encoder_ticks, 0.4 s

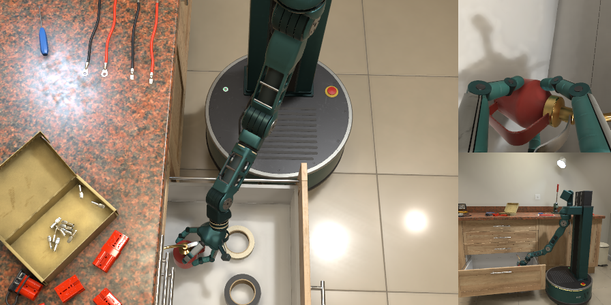R joints 29 23 46 25 -40 39, 558 -290 268, 49 -65 -58, -30 -75 59, 60, tips 0 -27 150, 16 9 150, -59 34 152. Torso joints 240. Camera 1060 -140 2096, -43 -2 -90, -3 100 0
2382,2304,2571,2328,1596,2494,60,0,-27,150,16,9,150,-59,34,152,240

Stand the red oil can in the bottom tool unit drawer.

2382,2325,2508,2349,1636,2466,44,-2,-9,143,-12,10,137,-14,3,142,240
